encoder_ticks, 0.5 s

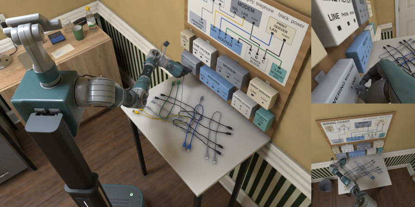R joints 34 11 4 57 -56 -91 150, 582 -488 116, 43 -67 -61, -81 -58 7, 0, tips 16 40 123, 16 60 125, 7 45 63, -10 43 56, -22 42 51. Torso joints 864. Base. Camera -626 -485 1248, 64 11 -76, 8 -99 -8
2432,2178,2096,2701,1408,1014,3753,0,16,40,123,16,60,125,7,45,63,-10,43,56,-22,42,51,864,0,0,2048

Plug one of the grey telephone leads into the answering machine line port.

2416,2173,2095,2731,1406,1005,3745,0,22,66,111,22,29,110,7,45,63,-10,43,55,-21,41,51,864,0,0,2048
